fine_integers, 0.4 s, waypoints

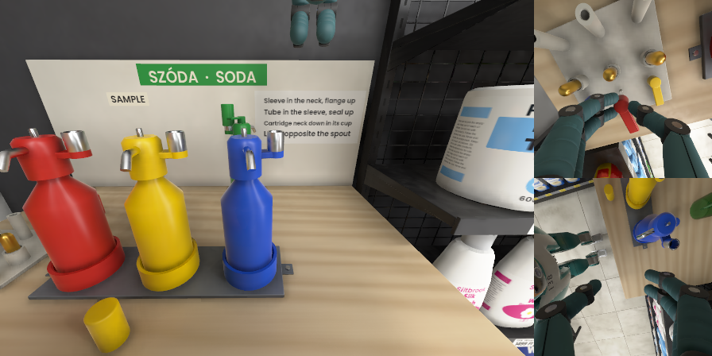R 367 -36 366, -1 1 -100, 98 -18 -1, 59, tips 0 -39 145, 12 38 147, -12 37 147. L 455 553 83, 0 0 -100, -37 -93 0, 12, tips 0 15 145, 12 -14 146, -12 -15 146. Base. Camera 201 -1 303, 93 -1 -37, -1 -100 0
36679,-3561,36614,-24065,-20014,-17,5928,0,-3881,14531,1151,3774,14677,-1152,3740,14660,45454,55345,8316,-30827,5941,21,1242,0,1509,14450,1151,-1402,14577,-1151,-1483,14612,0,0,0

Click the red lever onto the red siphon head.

36685,-3564,36591,-24064,-20013,-17,5970,0,-3878,14538,1152,3725,14659,-1152,3776,14663,45883,52548,17031,-31392,-325,51,0,0,298,13949,1152,-491,14205,-1151,-386,14216,-5,-5,0
